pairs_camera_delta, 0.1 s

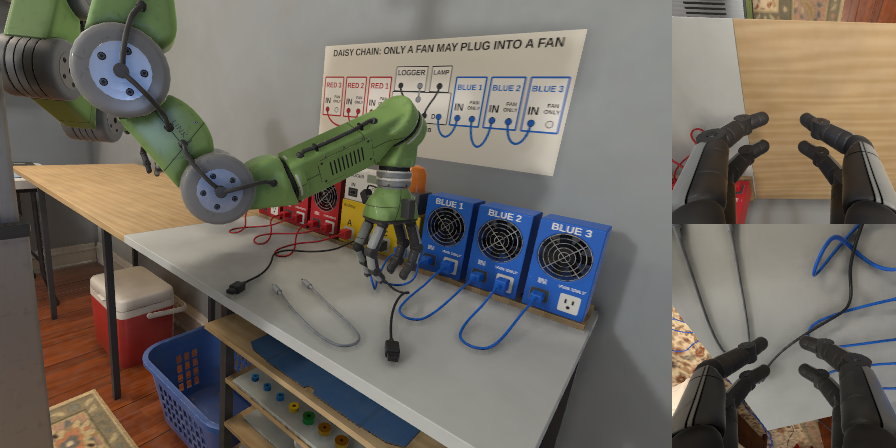R 90 83 690, -5 98 20, 86 -6 50, 34, tips 18 -25 147, 18 25 147, -18 25 147, -18 -25 147. L -532 -164 1160, -4 95 32, -75 -24 61, 34, tips 18 25 147, 18 -25 147, -18 -25 147, -18 25 146. Base. Camera 344, 9 -96 -26

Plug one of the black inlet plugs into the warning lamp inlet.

R: position x=+3 y=+19 z=-50 rotation rx=-1.7 ry=+17.8 rz=+4.8 grip=+1 thumb thumb_x=+0 thumb_y=-1 thumb_z=+0 index index_x=+0 index_y=+0 index_z=+0 middle middle_x=+0 middle_y=+0 middle_z=+0 ring ring_x=+0 ring_y=+0 ring_z=+0 | L: position x=+0 y=+0 z=+0 rotation rx=+0.1 ry=+0.0 rz=+0.1 grip=-1 thumb thumb_x=+0 thumb_y=+0 thumb_z=+0 index index_x=+0 index_y=+0 index_z=+0 middle middle_x=+0 middle_y=-1 middle_z=+0 ring ring_x=+0 ring_y=+1 ring_z=+0 | base forward=+0 left=+0 turn_left=+0.0
